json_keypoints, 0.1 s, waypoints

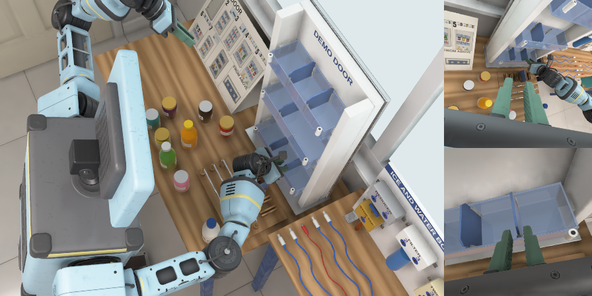R 628 131 152, 67 20 -72, 29 -96 0, 18. L 366 404 527, 64 -34 -69, -8 -92 37, 18. Base. Camera 253 -499 1712, 11 42 -90, 98 -18 4
{"right": {"points": [548.0, 106.8, 238.5, 622.5, 148.8, 152.3, 633.4, 112.6, 152.4]}, "left": {"points": [289.7, 443.8, 610.3, 364.9, 386.0, 534.4, 367.9, 421.2, 520.1]}, "base": [0.0, 0.0, 0.000]}

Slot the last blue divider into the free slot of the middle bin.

{"right": {"points": [502.8, 109.2, 261.8, 580.2, 142.6, 173.7, 589.0, 99.8, 176.1]}, "left": {"points": [289.6, 442.8, 610.5, 365.1, 385.8, 534.2, 368.0, 421.0, 520.2]}, "base": [0.1, -0.4, -0.001]}
